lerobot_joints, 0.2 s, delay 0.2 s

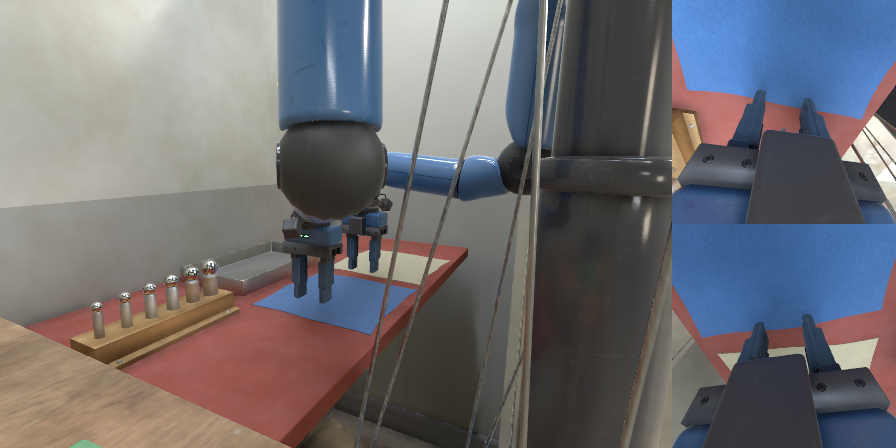R joints -19 -6 102 0 -96 -95, 383 -113 843, 0 0 -100, 92 39 0, 42. L joints -31 -16 111 0 -95 -35, 298 84 843, 0 0 -100, -92 -40 0, 42. Torso joints 770. Base. Camera -253 458 1082, 78 -60 -17, -61 -79 1
{"right_j1.pos": -18.6, "right_j2.pos": -5.8, "right_j3.pos": 101.8, "right_j4.pos": 0.1, "right_j5.pos": -96.0, "right_j6.pos": -94.5, "right_grip.pos": 45, "left_j1.pos": -31.3, "left_j2.pos": -15.9, "left_j3.pos": 111.0, "left_j4.pos": -0.1, "left_j5.pos": -95.3, "left_j6.pos": -35.4, "left_grip.pos": 45, "t1.pos": 770.4, "forward.pos": 0.0, "left.pos": 0.0, "turn_left.pos": 0.0}

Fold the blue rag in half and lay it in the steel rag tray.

{"right_j1.pos": -18.6, "right_j2.pos": -5.5, "right_j3.pos": 96.3, "right_j4.pos": 0.1, "right_j5.pos": -90.7, "right_j6.pos": -94.6, "right_grip.pos": 45, "left_j1.pos": -31.2, "left_j2.pos": -15.7, "left_j3.pos": 105.6, "left_j4.pos": -0.1, "left_j5.pos": -90.1, "left_j6.pos": -35.5, "left_grip.pos": 45, "t1.pos": 770.4, "forward.pos": 0.1, "left.pos": -0.1, "turn_left.pos": 0.0}
